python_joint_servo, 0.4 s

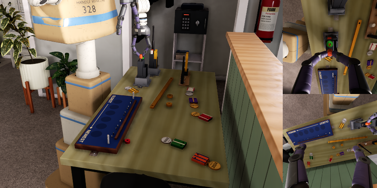R joints 130 10 -105 103 -73 37 93, 341 -109 333, 0 0 -100, 0 100 0, 126, tips 0 -74 146, 0 74 147. L joints 107 7 -110 123 -67 4 42, 273 111 162, 1 1 -100, 95 31 1, 10, tips 0 13 145, 0 -13 146. Torso joints 619. Base. Camera 920 -1023 533, -45 79 -42, 87 50 1
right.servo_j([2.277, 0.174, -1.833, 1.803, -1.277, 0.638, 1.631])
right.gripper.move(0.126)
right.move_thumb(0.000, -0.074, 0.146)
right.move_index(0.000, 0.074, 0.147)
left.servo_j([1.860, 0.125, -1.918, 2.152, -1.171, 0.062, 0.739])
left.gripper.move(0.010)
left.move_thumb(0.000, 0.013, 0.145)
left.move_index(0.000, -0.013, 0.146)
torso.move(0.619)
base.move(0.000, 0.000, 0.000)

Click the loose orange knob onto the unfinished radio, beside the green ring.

left.servo_j([1.850, 0.124, -1.926, 2.150, -1.169, 0.050, 0.736])
left.gripper.move(0.000)
left.move_thumb(0.000, 0.001, 0.140)
left.move_index(0.000, 0.006, 0.137)
